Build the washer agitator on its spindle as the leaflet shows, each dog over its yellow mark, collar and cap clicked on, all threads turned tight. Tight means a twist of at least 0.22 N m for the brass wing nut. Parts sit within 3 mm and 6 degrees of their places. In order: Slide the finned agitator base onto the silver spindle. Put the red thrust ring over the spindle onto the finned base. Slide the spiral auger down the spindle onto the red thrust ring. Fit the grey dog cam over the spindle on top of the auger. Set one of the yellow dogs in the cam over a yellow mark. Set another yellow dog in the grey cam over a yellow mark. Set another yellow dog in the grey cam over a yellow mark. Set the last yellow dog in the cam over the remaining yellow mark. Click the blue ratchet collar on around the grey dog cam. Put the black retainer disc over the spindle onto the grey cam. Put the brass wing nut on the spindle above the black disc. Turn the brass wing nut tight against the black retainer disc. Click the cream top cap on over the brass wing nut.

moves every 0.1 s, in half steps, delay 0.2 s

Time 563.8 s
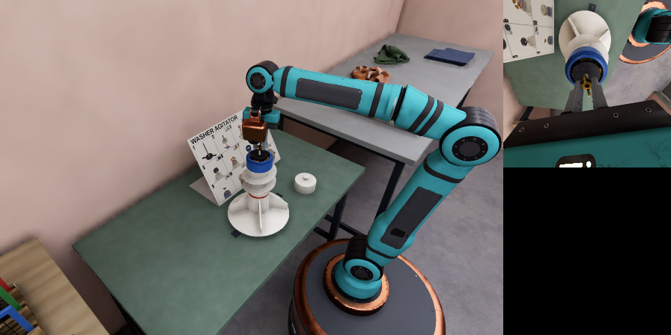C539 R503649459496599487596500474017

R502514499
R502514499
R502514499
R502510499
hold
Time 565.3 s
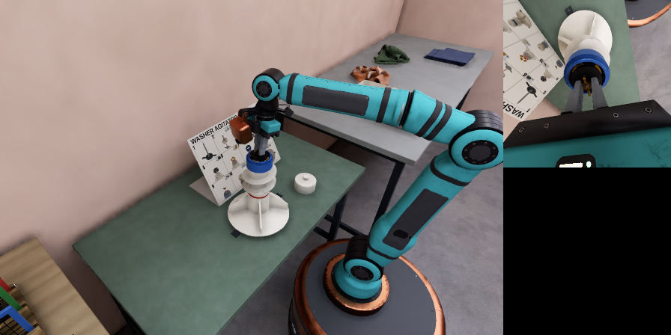C539 R503654460488599493550500413017

R502500498500592500500
R502498498500550500500
hold
R502496500500504500500
R502498499497500488500
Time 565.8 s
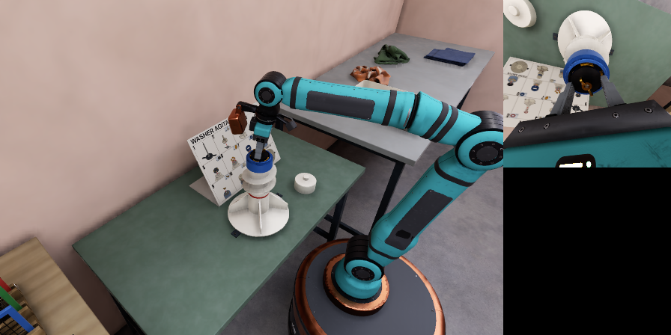C539 R503654460487599503477500403050

R502498499493500475500
R491500511493490473500
R480500524495480483500
R472498536498470494500
R472498541500466498500
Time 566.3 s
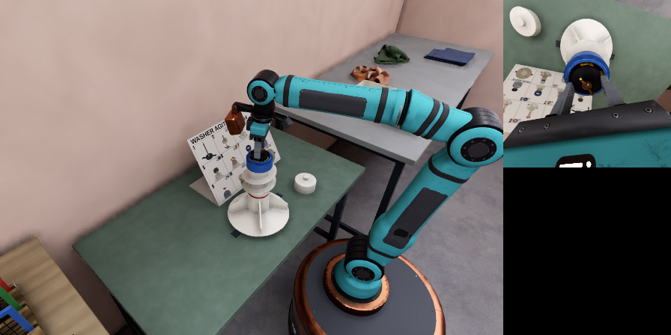C539 R503654460495600501474500404050

R481496544500466500500
R497498545500466500500
R519498539500468500500
R537498529502466500500
R546498509502466500500
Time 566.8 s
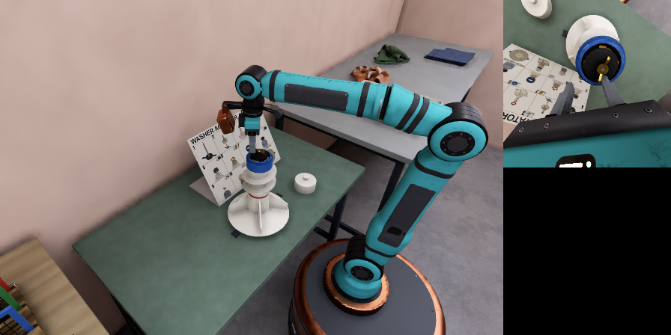C539 R497654469500600499498499400050

R547498494502466500500
R538498475500466500500
R523496462500466500500
R501498453500466500500
R481498451500466500500
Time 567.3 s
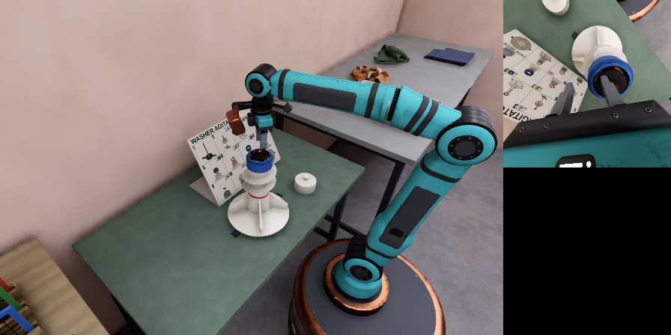C539 R505654471500600500523500403050

R463498455500466500500
R450498464498468499500
R442498481498468499500
R444500499497468501500
R456498518499466502500
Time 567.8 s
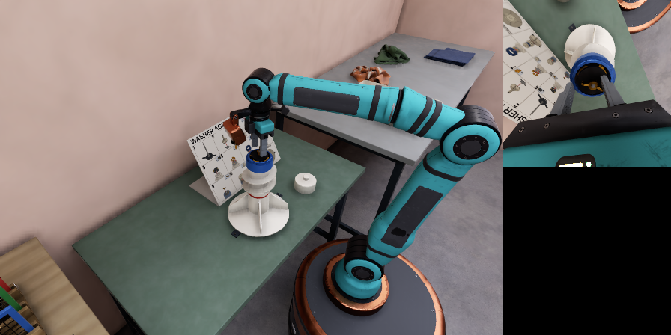C539 R501654462500600501548500412050

R473498533499466502500
R492498541502466501500
R511498543500468500500
R528498534500468500500
R542498523500466500500
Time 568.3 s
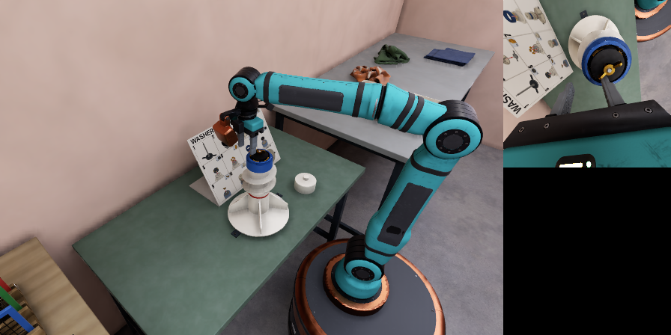C539 R492654465500600500568500427050

R545498503501466501500
R543498483501466502500
R531496461500466500500
R519496448500466500500
R497498439500466500500
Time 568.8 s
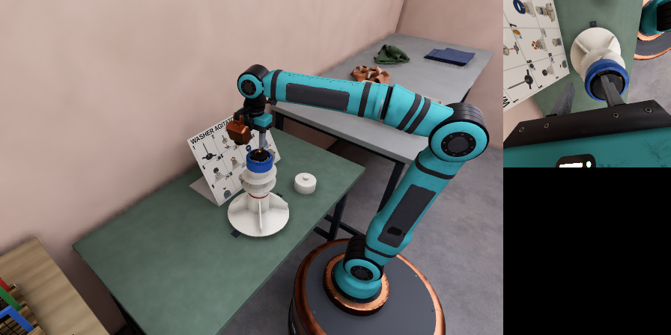C539 R499654469499600500584500446050

R481498440500466500500
R465498450499466498500
R456498463499466498500
R454498487500468500500
R458498507500468500500
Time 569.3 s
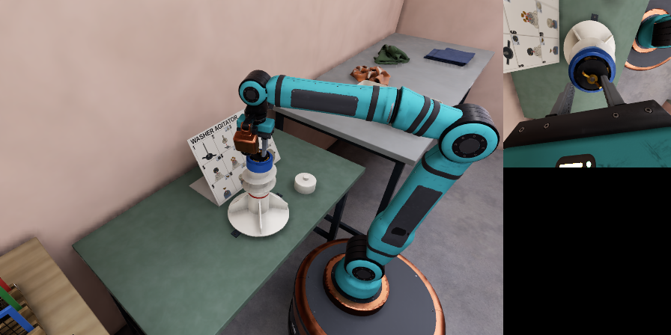C539 R498654458500600500595500469050

R469498527498468500500
R482498539498466500500
R503498544500466502500
R520498541500466502500
R536498526500466500500
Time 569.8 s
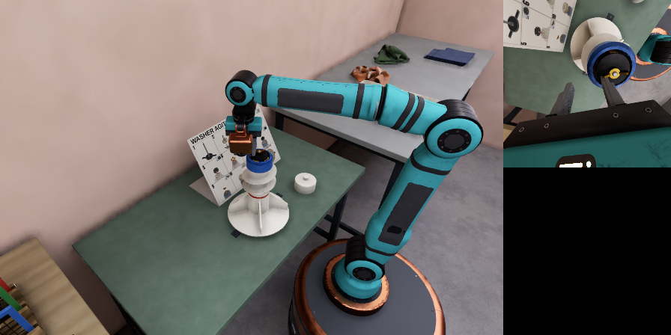C539 R490654459501600500600499494050

R546498510500466500500
R547498486502466500500
R547498469502468500500
R537496450500468500500
R523498440500466498500
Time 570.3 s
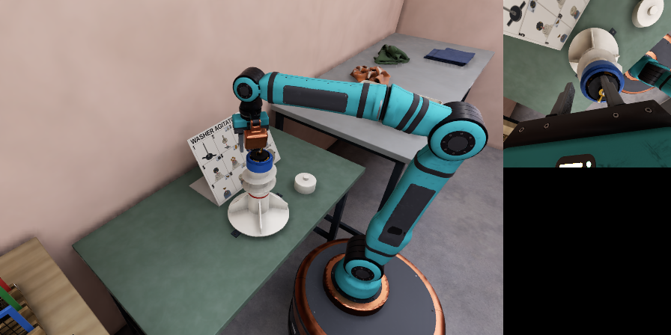C539 R496654464500600499598500520050

R504498439500466500500
R488498445500466500500
R473498462500468500500
R461498479498468499500
R456498505498476499500
